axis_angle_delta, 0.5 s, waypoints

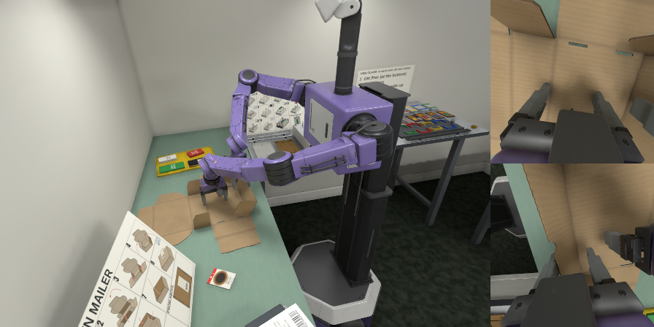R 440 -90 855, 0 0 -100, 100 10 0, 55. L 565 -65 817, 2 -20 -98, -100 -8 0, 84. Base. Camera 554 898 1555, -12 -85 -51, -98 18 -7

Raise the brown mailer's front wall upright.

right position: 0.2 0.0 -0.1; rotation: 0.47 0.65 -0.60 0.2; gripper: 0.8
left position: 0.0 -0.1 -0.8; rotation: -0.95 -0.12 0.28 0.2; gripper: 8.5
base: 0.0 0.0 0.0
